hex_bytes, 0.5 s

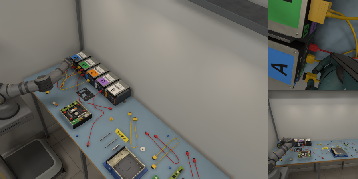R -425 1119 1364, -25 8 97, -8 99 -10, 0, tips 14 30 91, 16 46 93, 6 37 53. Base. Camera 1203, 7 72 70, 99 -10 0

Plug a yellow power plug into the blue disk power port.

86E7FA8327C77837C2FE6800800800800800800800800800800800800
